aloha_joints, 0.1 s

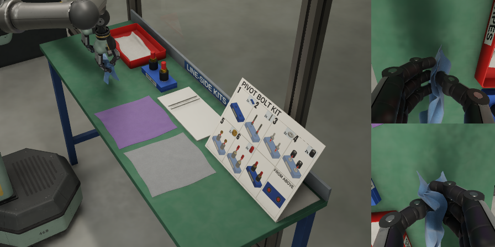R joints 110 54 -117 124 -74 1 -17, 446 -266 115, 5 0 -100, -99 9 -5, 0, tips 0 -8 143, 23 4 144, 0 9 148, -23 2 144. L joints 104 -5 -109 93 -70 11 3, 456 -93 115, 4 0 -100, 100 -7 4, 2, tips 0 12 144, 23 -5 145, 0 -8 147, -23 -3 145. Torso joints 742. Base. Camera -166 -1887 1224, 40 65 -64, 85 -52 0
[1.822, -0.082, -1.896, 1.614, -1.220, 0.195, 0.052, 0.02, 0.000, 0.012, 0.144, 0.023, -0.005, 0.145, 0.000, -0.008, 0.147, -0.023, -0.003, 0.145, 1.917, 0.938, -2.047, 2.157, -1.283, 0.016, -0.300, 0.00, 0.000, -0.008, 0.143, 0.023, 0.004, 0.144, 0.000, 0.009, 0.148, -0.023, 0.002, 0.144, 0.742, 0.000, 0.000, 0.000]

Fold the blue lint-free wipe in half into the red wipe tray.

[1.855, -0.042, -1.936, 1.674, -1.179, 0.194, 0.075, 0.00, 0.000, 0.000, 0.138, 0.023, -0.002, 0.144, 0.000, 0.002, 0.143, -0.023, 0.001, 0.143, 1.901, 0.889, -2.036, 2.152, -1.266, 0.006, -0.263, 0.00, 0.000, 0.002, 0.138, 0.023, 0.004, 0.143, 0.000, -0.004, 0.142, -0.023, 0.001, 0.143, 0.743, 0.000, 0.000, 0.000]
